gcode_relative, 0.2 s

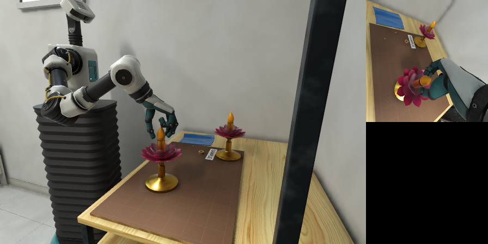R 525 -458 196, 0 0 -100, 85 52 0, 36, tips 15 21 124, 24 72 126, 6 72 126, -10 40 66, -21 39 59. Base. Camera 645 -1087 407, -7 96 -26, 100 8 1

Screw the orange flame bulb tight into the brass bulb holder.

G91 G1 X0.0 Y0.0 Z0.0 A0.0 B0.0 C0.0 S15.0
M100 (thumb) 0.0 7.0 0.0
M100 (index) 0.0 -5.9 0.0
M100 (middle) 0.0 -6.0 0.0
